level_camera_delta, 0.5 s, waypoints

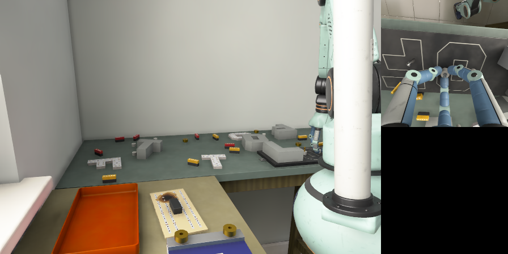R 507 353 1006, 0 100 0, -97 -1 25, 14, tips 0 -14 146, 14 8 146, -13 7 146. Base. Camera 381, 0 25 97, 100 0 0

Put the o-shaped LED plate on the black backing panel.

R500474499500500500511t500495500i504502500m495503500 B500500500
